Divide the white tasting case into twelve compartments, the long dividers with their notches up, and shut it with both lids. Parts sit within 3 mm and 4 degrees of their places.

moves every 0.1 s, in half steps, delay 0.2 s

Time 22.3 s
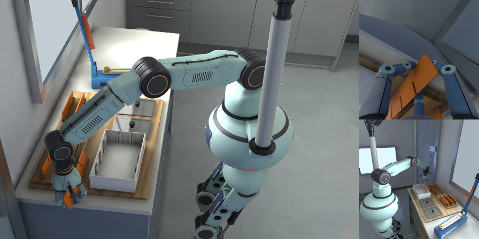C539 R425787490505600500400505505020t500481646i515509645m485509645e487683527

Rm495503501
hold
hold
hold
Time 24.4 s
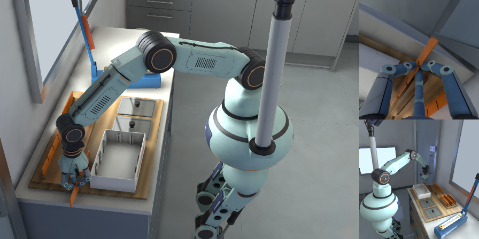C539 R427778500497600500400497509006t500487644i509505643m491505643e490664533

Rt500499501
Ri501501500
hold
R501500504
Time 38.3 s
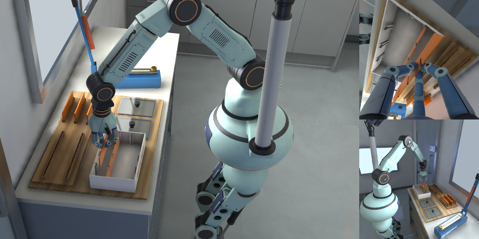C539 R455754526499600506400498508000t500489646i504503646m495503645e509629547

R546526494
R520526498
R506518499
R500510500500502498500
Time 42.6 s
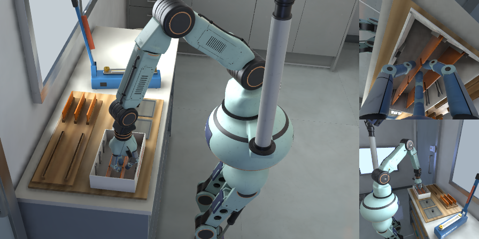C539 R465777524497600503400497507017t500484647i515509646m486508646e503638541

R494436510t500492500i506503500m494503500
R487426523500500498500i505503500m495503500
R471448555
R457482583
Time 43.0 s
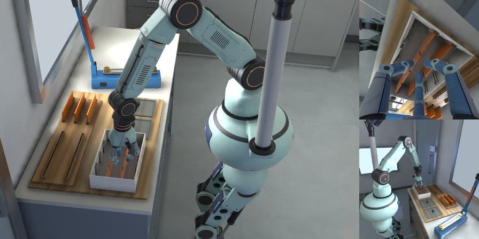C539 R464764527497600503400497507029t500477647i519511646m481511646e509630546

R447498596500500498500
R448498597
R448498599500500500500
R450498597500500500500
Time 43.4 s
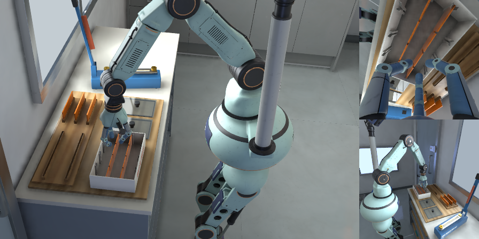C539 R453761546498600502400498507032t500476647i521512647m480512647e505630557

R449498595500500500500
R449498595500500500500
R448500599
R450498597500500500500
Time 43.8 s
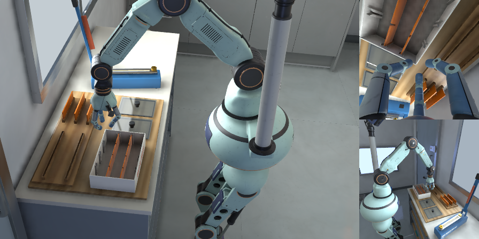C539 R442761567499600501400499507032t500476647i521512647m480512647e500634569

R450498597
R449498595500500500500
R450498597
R452502590500500500500
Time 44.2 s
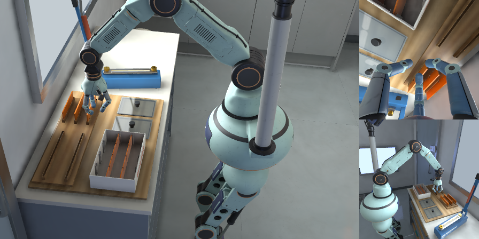C539 R430760588500600500400500507032t500476647i521512647m480512647e495641579

R467516565
R480530537
R491528516
R499518504
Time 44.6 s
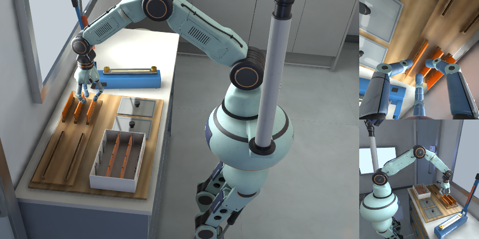C539 R422763603500600500400500507032t500476647i521512647m480512647e490651587

R500510500
hold
hold
hold
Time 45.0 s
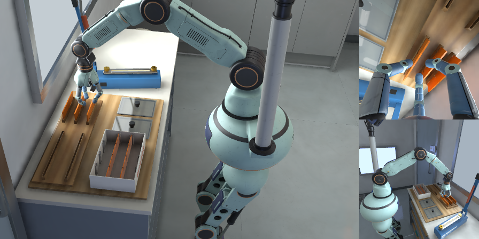C539 R422766603500600500400500507032t500476647i521512647m480512647e490652588

hold
R502510510t500503499i497498499m503498499
R504522518t500506498i493496497m507496497
R505528521t500502499i498499499m502499499
R504528520t500505499i494496498m506496498
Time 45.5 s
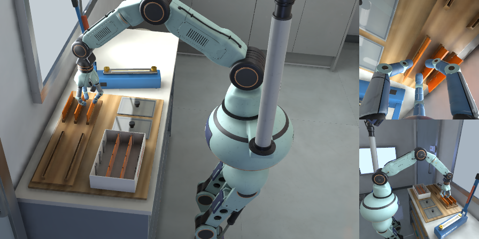C539 R422768605500600500400500507025t500479646i518510645m482510645e489654589

R505526511t500500501i500500501m499500501
R503522503t500504499i495497499m505497499
R502514500t500502501i500500502m500500502
R500508500t500503501i499499502m501500502
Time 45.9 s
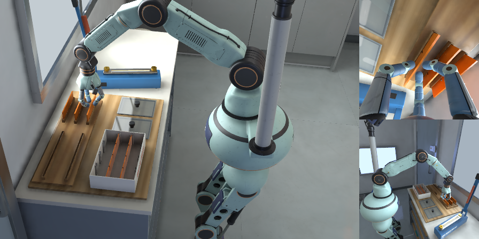C539 R423774608500600500400500507019t500481646i514508645m485508645e488657591

Ri499499502m501499502
Rt500504500i497498500m503498500
Rt500505500i495497500m505497500
Rt500505500i495498500m505498500
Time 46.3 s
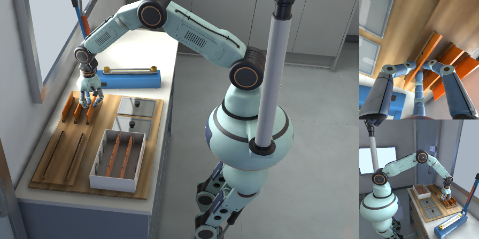C539 R423775608500600500400500507013t500485646i513507647m487507647e488657591

Rt500504500i495498500m504498500
Rt500499500i495497500m501499500
Ri495496499
Rt500505498i496496497m505496497
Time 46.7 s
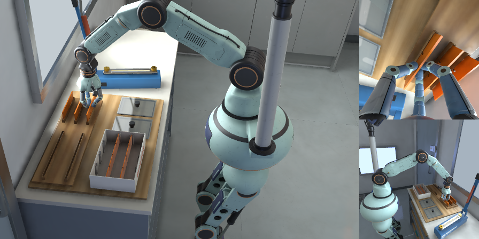C539 R423775608500600500400500507006t500488647i508506648m491506647e488657591

R500498500t500512495i489493492m513492492
R500482500t500520489i479487483m523487484
R500462500t500527482i470482471m530482473
R500442500500494500500i471482472m529482473
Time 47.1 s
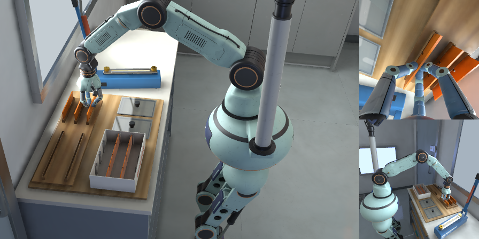C539 R423773608500600500400500507001t500489646i505504646m494504646e488656590

R502430498500486500500
R504424489500476500500t500526483
R509432476502468500500
R518456453502466500500
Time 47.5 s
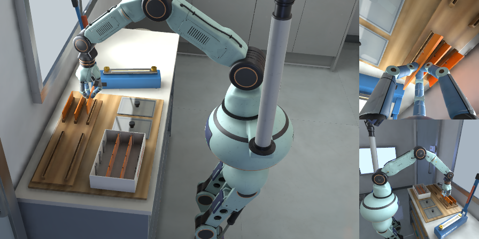C539 R424759607499600500400499497000t500490646i505504645m495504645e493647589

R527482435502466500500
R529496426500464500500
R529498426500464502500
R529500426500466502500
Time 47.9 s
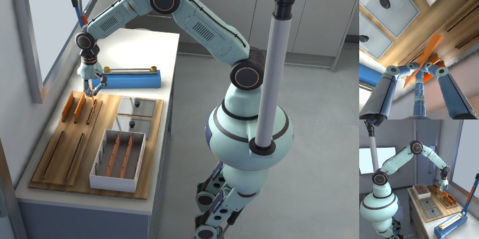C539 R429753594499600501405499470000t500490646i505504645m495504645e497639582

R529500428502466500500
R528500430502464500500
R528500432500464500500
R528498432500466500500
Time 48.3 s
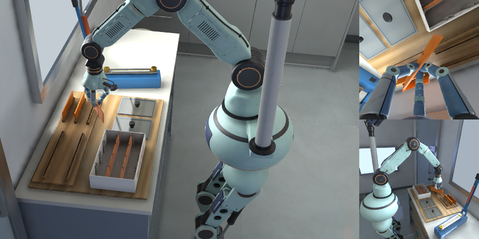C539 R436753578497600502416499446000t500490646i505504645m495504645e501633574

R528500430500466500500
R526500431500464500500
R528500430500464500500
R528498430500466502500
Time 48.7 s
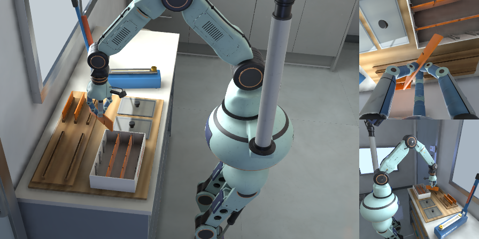C539 R442753563496600502433499425000t500490646i505504645m495504645e505630567

R528500430500466502500
R529500428502466500500
R530500424502464500500
R532500421500464500500
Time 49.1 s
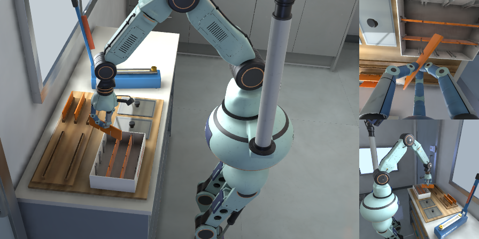C539 R448753548495600502455499411000t500490646i505504645m495504645e508627559

R535500419500466500500
R536500412500466500500
R534502415500470500500
R525514437500478500500
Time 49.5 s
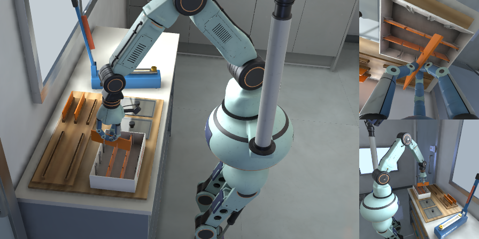C539 R456753530494600501481500402000t500490646i505504645m495504645e512626551

R514526462500488500500
R507526484498494500500
R501518496
hold
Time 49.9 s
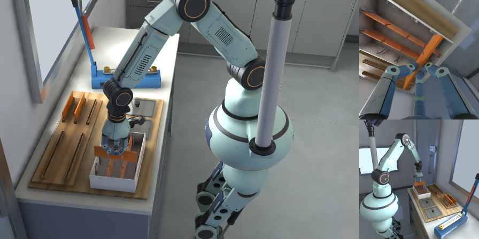C539 R460758521493600501492500400000t500490646i505504645m495504645e512628545

hold
R500500500
hold
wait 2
R500512498502498502500
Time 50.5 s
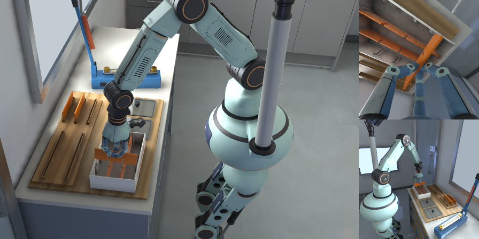C539 R460759520493600500492500400000t500490646i505504645m495504645e511628545

R499522496
R499522496500498502500
R500516498501500504500
R504510501500500502500
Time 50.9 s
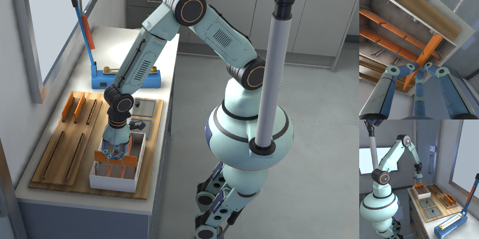C539 R460762520492600501493501400000t500490646i505504645m495504645e509630543

R506506501
R502508502499500494500
R498512500500500490500
R496518499500500490500
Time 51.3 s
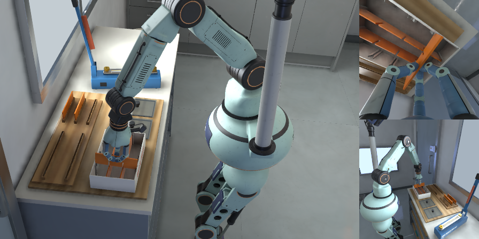C539 R460764520493600501493501400000t500490646i505504645m494504645e508631543

R498522498498500492500
R498522500499500494500
R498524502
R500526502
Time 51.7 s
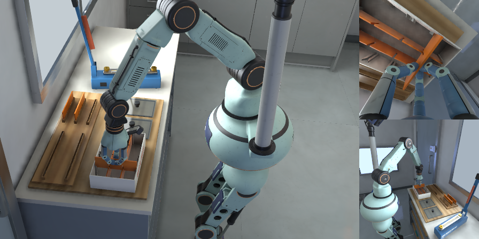C539 R460769520499600501493501400000t500491646i505504645m495504645e504636542

R500526500
R500526500
R500524500
R500516500
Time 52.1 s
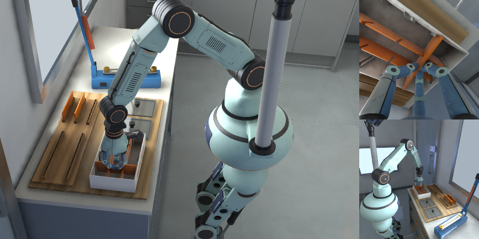C539 R460774520500600501493501400000t500491646i505504645m495504645e501639541

R500508500
hold
hold
Rt500514492i484490488m516490488
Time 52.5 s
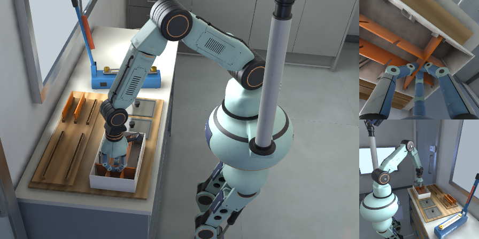C539 R460776520499600500493500400000t500491646i505504645m495504645e501641541

Rt500501500i499500500m501500500
Rt500498500i502501500m498501500
Rt500496500i503502500m497502500
Rt500497499m497501499
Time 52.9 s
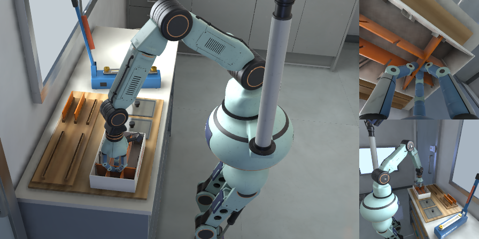C539 R460776520499600500493500400002t500489647i506506646m494505646e501641541

Rm497501500
Rt500501500i503501500
Rt500501500m496501501
Ri504501501
R498502500m495501502
R498500500i504501501
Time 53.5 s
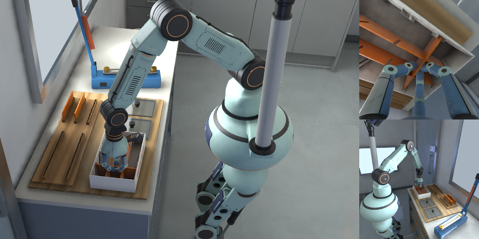C539 R460776520500600500493500400005t500487646i507507645m493506644e501641541

R500498500i504501501m494501502
R500486500i504500501m494501502
R498468500m494501502
R495448507500508500500t500490500i511505501m489505501
R491434516500520500500i509505501m492505501
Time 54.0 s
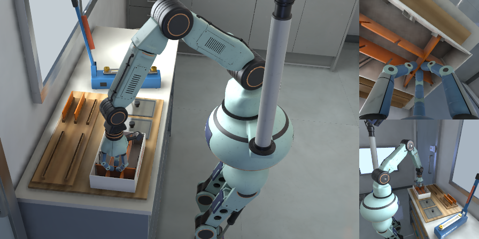C539 R459772520499600501493501400011t500487646i511507646m488507646e502638542

R479442535500528500500m494504500
R466472561500534500500t500497501i503502500
R456492577498538500500
R456500579498538500500
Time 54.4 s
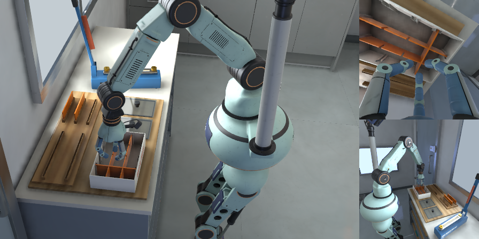C539 R455762527499600500474500403030t500477646i520512647m480512647e506632548

R459500573500536502500
R460498568500536502500
R461498566500538502500
R463498565500538500500
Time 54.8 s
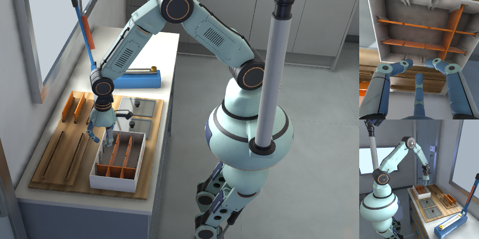C539 R445761544498600500448499415031t500476647i520512646m479512646e501634557

R463498565498538502500
R463500565498538502500
R463500565500536502500
R463498565500536502500
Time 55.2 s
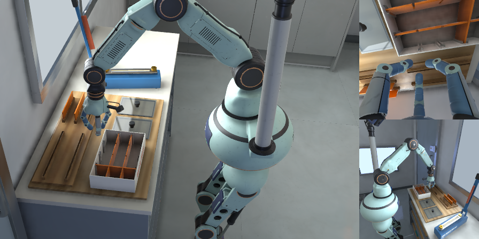C539 R437761558498600499426498433031t500476647i520512646m479512646e498637564

R463498563500538502500
R463498565498538502500
R462500568498538500500
R462498568500536500500
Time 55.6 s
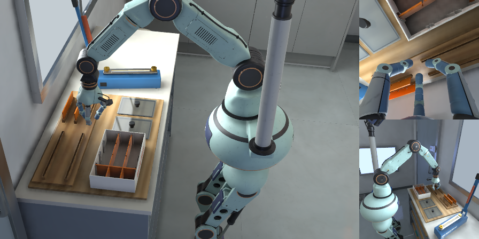C539 R429761572496600499410496457031t500476647i520512646m479512646e495641572

R459500573500536502500
R457498575500536502500
R456498579500538502500
R453500584500536502500
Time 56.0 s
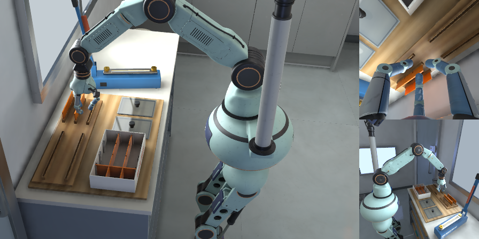C539 R419760588496600500401496484031t500476647i520512646m479512646e491647579

R459508573498530502500
R473524547500518502500
R485530526500508502500
R493524508
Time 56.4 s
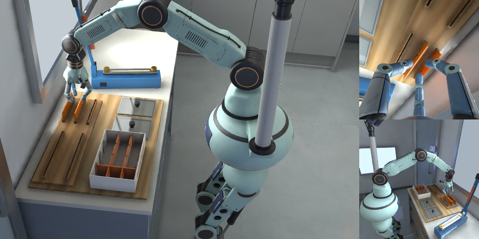C539 R411762602496600500400496505031t500476647i520512646m479512646e487657587

R498514500
hold
hold
hold
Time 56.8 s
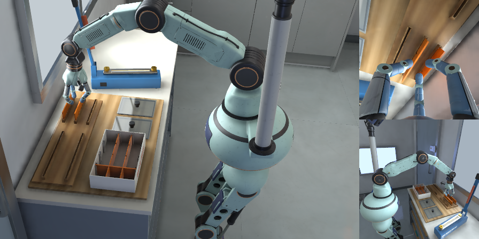C539 R410766603495600500400495506031t500476647i520512646m479512646e486660588

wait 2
R502512510500502500500t500503499i498498499m503498499
R505524521t500507497i493496497m507496497
R505530523t500502499i499499499m502499499
R504528520t500505499i494497498m505497498
